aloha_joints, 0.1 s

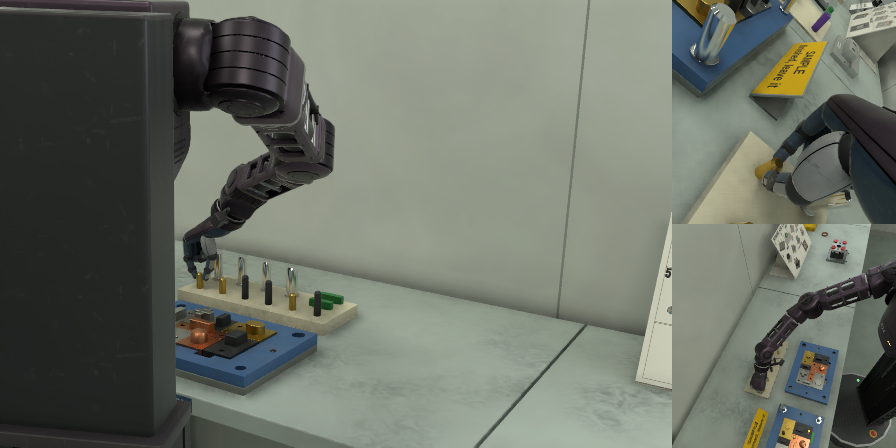R joints 64 10 -93 45 104 -37 -47, 578 34 868, 0 0 -100, 38 92 0, 2, tips 13 28 104, 13 50 105, 5 37 59, -8 34 52, -18 33 48. Torso joints 779. Base. Camera -949 -392 1371, 96 11 -25, 13 -99 3
[1.120, 0.175, -1.618, 0.793, 1.815, -0.650, -0.814, 0.03, 0.013, 0.028, 0.104, 0.013, 0.050, 0.105, 0.005, 0.037, 0.059, -0.008, 0.034, 0.052, -0.018, 0.033, 0.048, 0.779, 0.000, 0.000, 0.000]

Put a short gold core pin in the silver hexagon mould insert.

[1.121, 0.177, -1.620, 0.800, 1.812, -0.648, -0.807, 0.00, 0.013, 0.032, 0.103, 0.013, 0.046, 0.104, 0.005, 0.037, 0.058, -0.008, 0.035, 0.051, -0.018, 0.033, 0.046, 0.779, 0.000, 0.000, 0.000]
